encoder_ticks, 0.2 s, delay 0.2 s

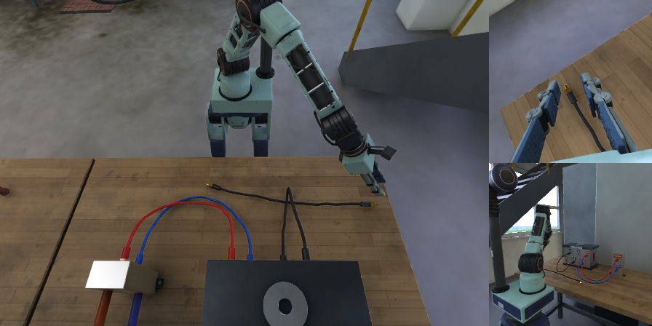R joints -23 32 14 90 36 30 -65, 532 468 200, 20 62 -75, 95 -32 -1, 36. Torso joints 427. Base. Camera 873 88 865, -53 -4 -85, -3 100 -3
1783,2413,2209,3076,2454,2386,1308,36,427,0,0,2048

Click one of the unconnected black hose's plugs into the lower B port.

1867,2576,2321,3018,2456,2408,1081,36,427,0,0,2048
